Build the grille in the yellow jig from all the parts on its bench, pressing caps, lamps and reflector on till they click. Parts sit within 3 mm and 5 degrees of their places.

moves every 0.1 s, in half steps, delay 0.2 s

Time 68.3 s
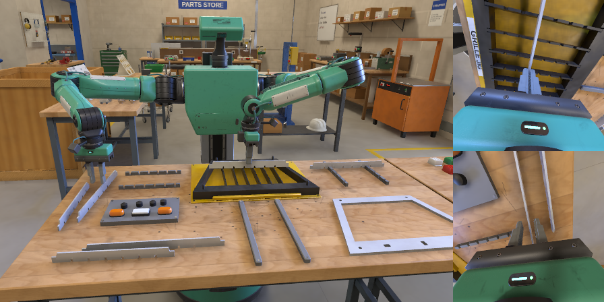C520 R392617488501600500400501499024e339547563 L521613526498600500512500401003e610529542

R506496503 L506498501
R504496503
hold
hold
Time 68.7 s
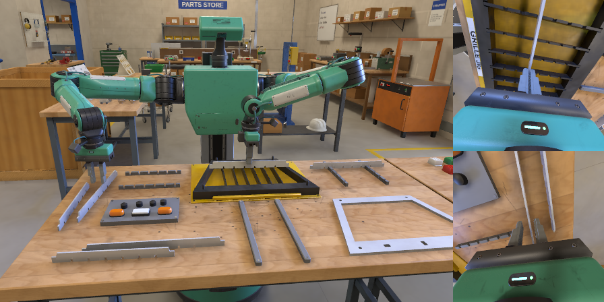C520 R392617488501600500400501499024e339546563 L522613526498600500512500401003e610529542

L498506502
L494514501
L496514499
R502500502 L500510500
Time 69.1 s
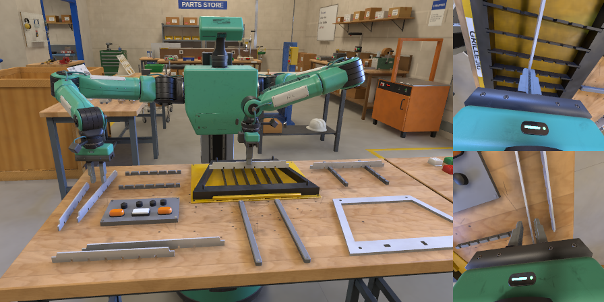C520 R393617488501600500400501499024e339546563 L521614526498600500511500401003e610529542

R502514502 L504506503
R501530504498502502500 L505504505
R502536502 L504506503
R500532502500500500476 L502510502500500498500
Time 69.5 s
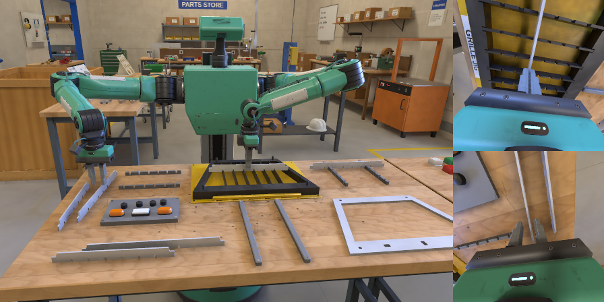C520 R392619488500600500400500499024e339547562 L521616525498600500511500401003e609531540

R502516502 L500512502
L500512502
R502498502 L502508502
L502506502
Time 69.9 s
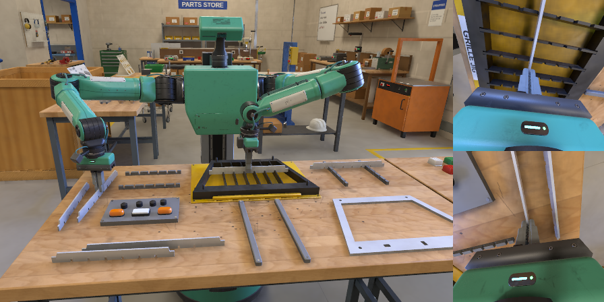C520 R392625489500600500400500500003e340548562 L521619525499600500511501401003e608532540

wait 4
L502500502
L499502504
hold
hold
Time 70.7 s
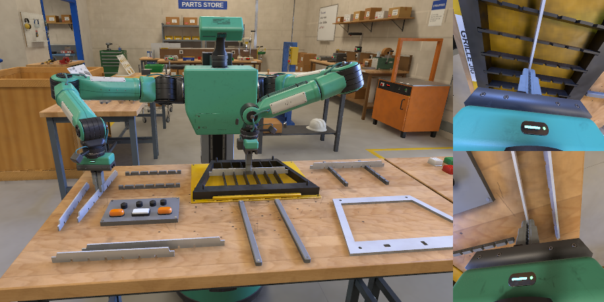C520 R392625489500600500400500500003e340548562 L521620525499600500511500401003e608533539

L500502502500500500513
hold
hold
hold
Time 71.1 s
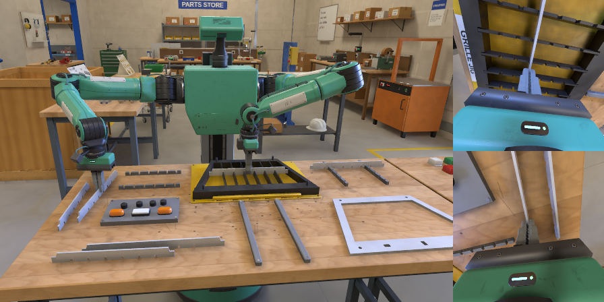C520 R392625489500600500400500500003e340548561 L521620525499600500512500401004e608533539

hold
hold
R502474502 L505476505
R504448503 L511458506500500500508e510472516
R517428507500504500500 L535458511
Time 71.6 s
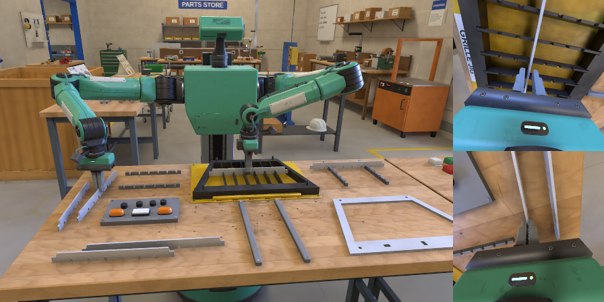C520 R392625489500600500400500500003e340548562 L521621525499600500512500401016e608533539

R535426509500510500500 L560470519
R567446514500520502500e521470469 L583484524
R590470517500528502500e529470454 L597496528
R602488519500532500500e536472445 L599500528
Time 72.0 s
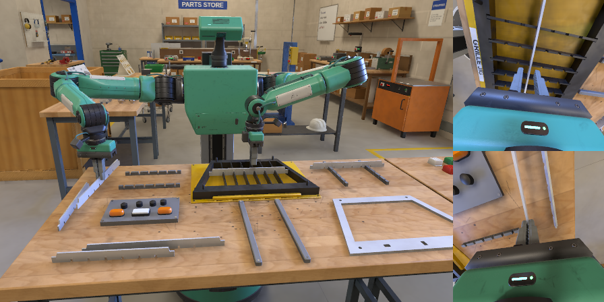C520 R396612489501600500400501503003e340546562 L528613527499600500511500401024e615529546

R606496519500534500500e543472438 L599500528
R606500521500534500500e550474434 L599498530
R606498521500534498500e554474435 L599498530
R606498521500534498500e560476434 L599500528
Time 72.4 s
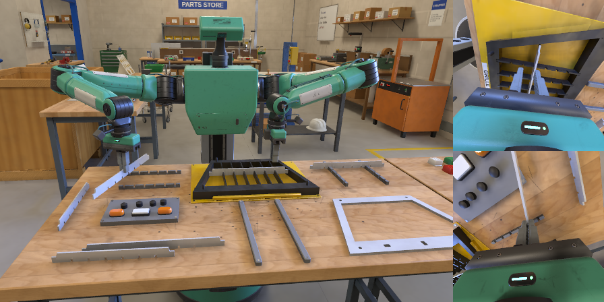C520 R417608492499600500404499527003e347539551 L549612533499600500512500401024e634532565

R606498519498534500500e568476433 L599500528
R606498519498534500500e576474434 L597498528
R604498519500534500500 L597498528
R604498521500534500500 L597498528
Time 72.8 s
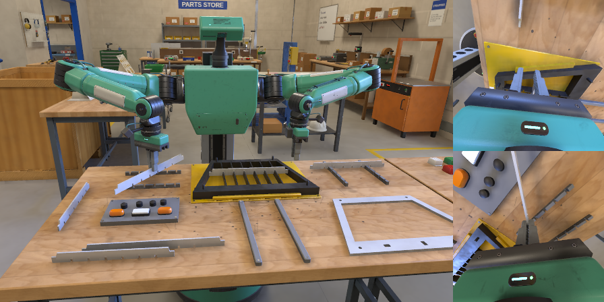C520 R440608496499600500414499550003e360533537 L571612539499600500512500401024e648540590

R604498521498534498500 L597500528
R604498519498534498500e590482450 L597498528
R602498519500532500500e600480454 L595498528
R602498519500532500500e601484460 L597498526
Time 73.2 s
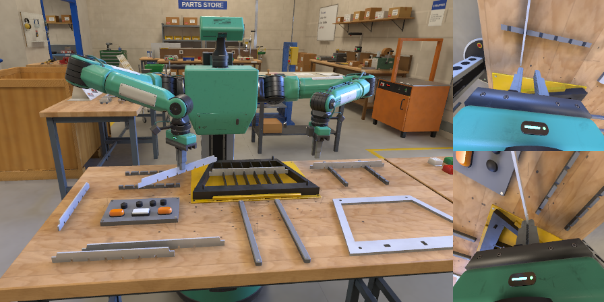C520 R464608500498600500430499571003e378529524 L593613545499600500512500401024e654552616

R602498521498534500500e600488466 L595498526
R602498521498534498500e603494470 L589498525
R602498519498534498500e602494476 L579502524
R602500519500534500500e604494483 L554514518
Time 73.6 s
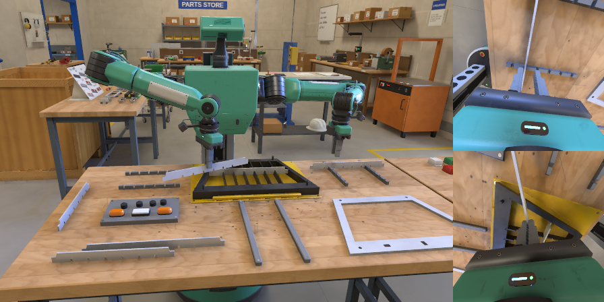C520 R487608504498600500450499586003e401525515 L615613551499600500512500401024e652563636

R602498519500534500500e607498489 L527524508
R596500518498532498500e600500494 L508516503
R583506516498526498500 L500502502
R555520514498518500500
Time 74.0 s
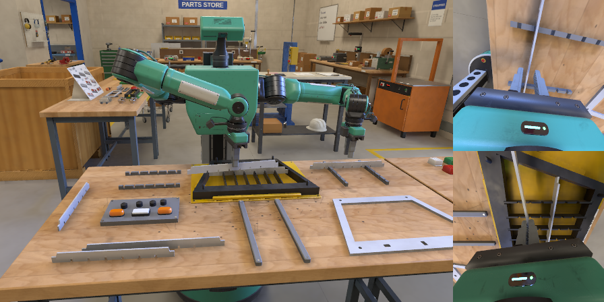C520 R513608508497600500477499597003e429523511 L628616555499600501512501401024e650568645

R525528508500510500500
R508520503
hold
L498498502
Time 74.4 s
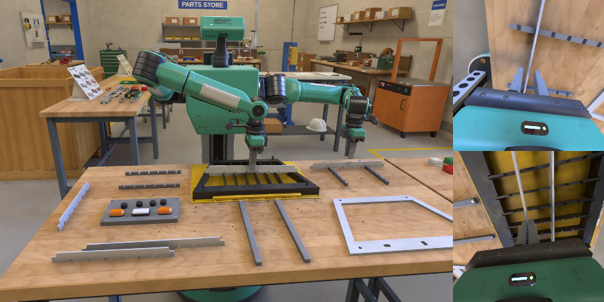C520 R523612510497600500488500599003e438525510 L628617555500600500512500401024e650567645

hold
hold
hold
R496498501 L496496501
R492500501 L494496501
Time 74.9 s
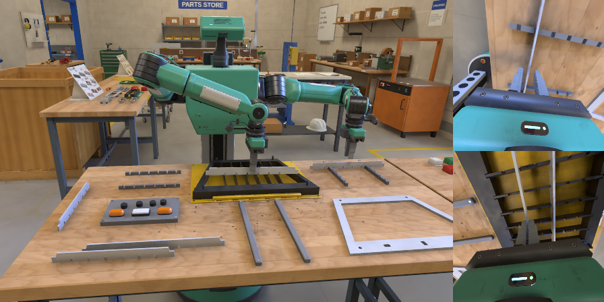C520 R524613510498600500488500599003e438526510 L628617555500600500512500401024e650567645

hold
R496498501
hold
hold
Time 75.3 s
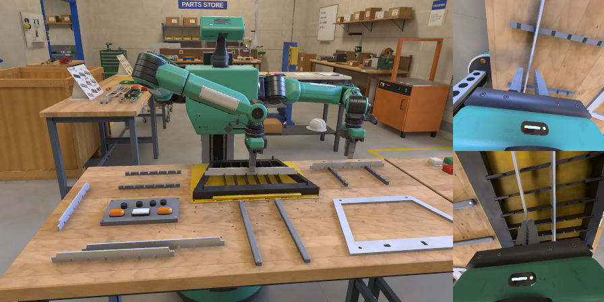C520 R523613510498600500488500599003e438526510 L627616555500600500512500401024e650567645

R497504504
R497510504
R497512504
R498508502 L498500500
R500506502498500498500 L498514500e501502494
R502504502 L496528497e501504492
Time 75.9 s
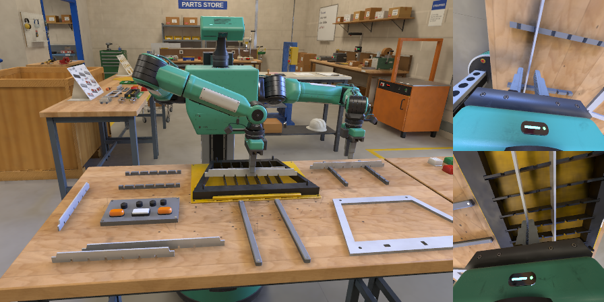C520 R523615510498600500488500599003e438527510 L627616555500600500512500401024e650567645

R500506502500500498500 L496534499
R498510502500500498500 L498530502500500500476
R496512501500500498500 L498518502
R496510501
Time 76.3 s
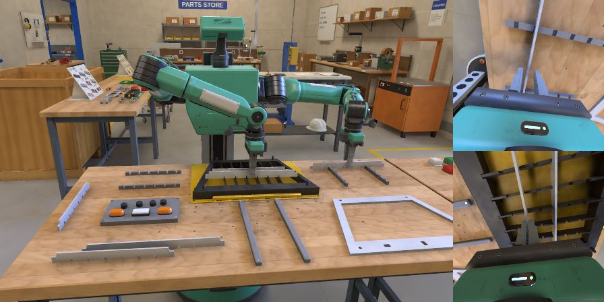C520 R523617510499600500488500599003e438528509 L627622554500600501512501401024e650568644

R496508501
R498506502
R498504502
hold
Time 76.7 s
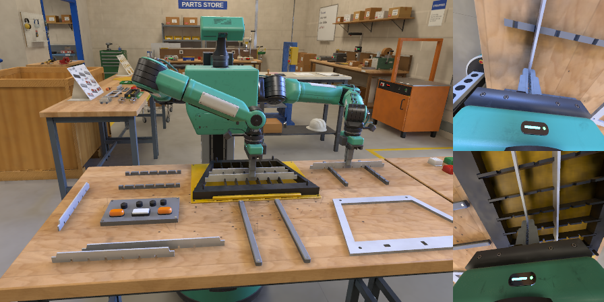C520 R523620510500600500488500599003e438530509 L627624554500600501512501401003e650567644

hold
hold
R498498502500500500513
hold
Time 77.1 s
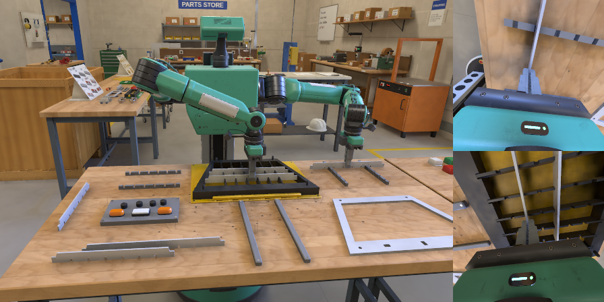C520 R523620510500600500488500599003e438530509 L627624554500600501512501401003e650567644

hold
hold
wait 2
R496476501 L498474502
R488456498500504500508 L496448501
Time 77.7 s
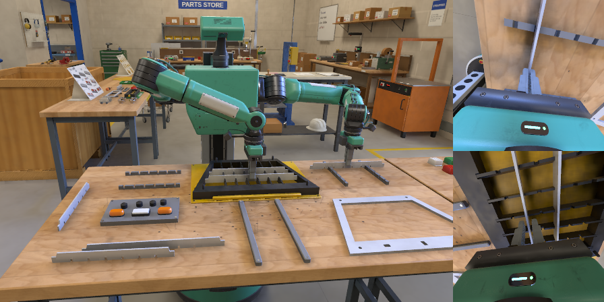C520 R523620510500600500488500599016e438530509 L627624554500600501512501401003e650567644

R463456493500512500500 L480432497
R438468485500518500500e442472508 L461430490
R415482476500526500500 L434450478
R401494472500530500500 L409476471
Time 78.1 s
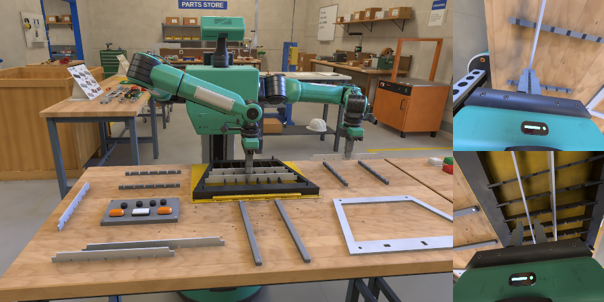C520 R516612508500600500496500600024e429524510 L623612553500600500512500401003e651566641

R395498469500532500500 L398492467
R395500471500532500500 L398496467
R397498473500532500500e412494522 L397498469e500440399
R397498473500532502500e415494526 L397498469e491436392
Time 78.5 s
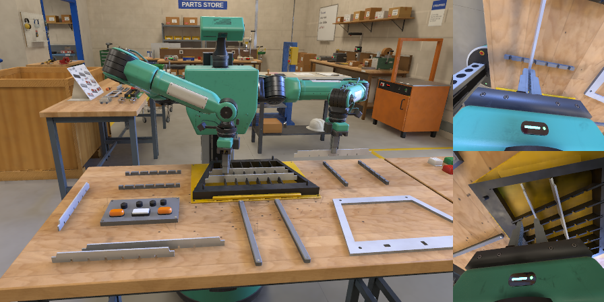C520 R494612502500600500520500598024e409523513 L603609545500600501512501401003e654555623

R397498471500532502500e417500530 L398498467e485436383
R395500471500532500500e417506532 L398498467e473442381
R395498471498532500500e418506537 L398498467e463448381
R397498473500532500500e424508537 L398496467e454454382
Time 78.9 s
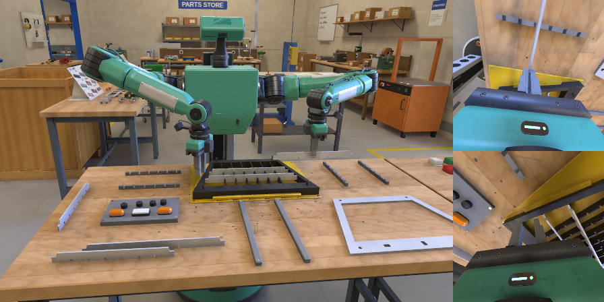C520 R474612496500600500541500591024e394522518 L583609539500600501512501401003e652544605

R399498473500532502500 L400498467e448460385
R397498471500532502500 L398498465e438464386
R397498471500532500500e429532542 L398498465500500502500e429470391
R397498471500532500500e429542542 L398498467e424474398
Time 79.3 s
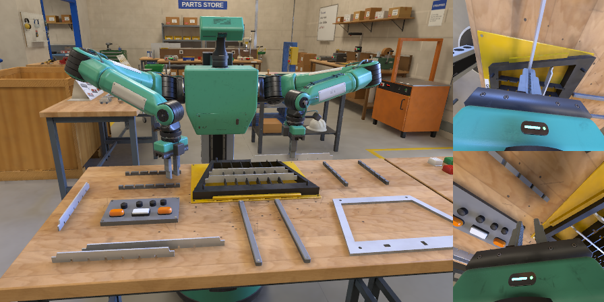C520 R452612490500600500562500579024e376523527 L561609531500600501512501401003e642534579

R397498473500532500500 L398498467e421482406
R397498473500532502500 L400498467e418486413
R399496471498532502500e454532540 L408502468e420492424
R399498471500532502500e454542538 L417506472e427500435
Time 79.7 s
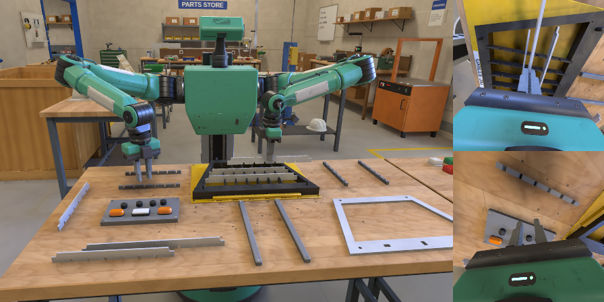C520 R429612483501600501579499561024e361530537 L538609524499600501512501401003e625528556

R399498473500532500500e463532533 L444518482e450510456
R401498472500532500500e473518531 L475530492498500502500e475516474
R403496472500532502500e478512525 L494522499e490514488
R403496474500530502500e483510522 Le498504498
